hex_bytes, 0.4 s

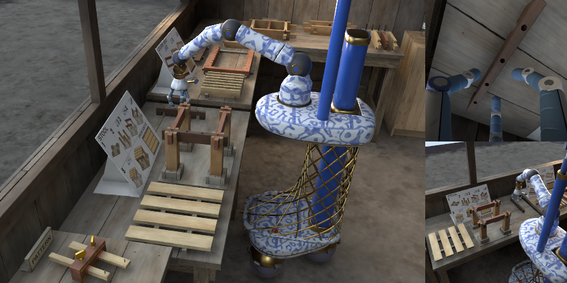R -145 993 1981, 0 100 1, -16 1 -99, 58, tips 0 -37 147, 32 18 147, -32 18 146. Base. Camera 1816, 1 53 85, 100 -3 0

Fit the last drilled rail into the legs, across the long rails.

80B80485F800800800A4C8008428007BD7DA7FE8337DE7F8800800800
